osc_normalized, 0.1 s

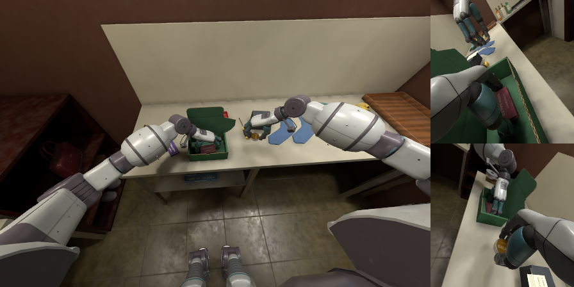R 572 -263 133, 2 -1 -100, 43 90 0, 39, tips 21 28 153, 30 88 154, 6 88 154. L 588 -2 26, 4 -2 -100, -13 99 -2, 103, tips 21 3 153, 30 -119 155, 6 -120 154. Base. Camera 108 -6 734, 58 -5 -81, -9 -100 0

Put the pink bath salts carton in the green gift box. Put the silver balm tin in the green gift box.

[0.000, 0.000, 0.000, 0.000, 0.000, 0.000, 0.58, 0.000, 0.000, 0.000, 0.000, 0.000, 0.000, 0.000, 0.000, 0.000, -0.010, 0.001, 0.083, 0.000, 0.000, 0.000, -0.73, 0.000, 0.007, 0.000, 0.000, 0.000, 0.000, 0.000, -0.008, 0.003, 0.000, 0.000, 0.000]
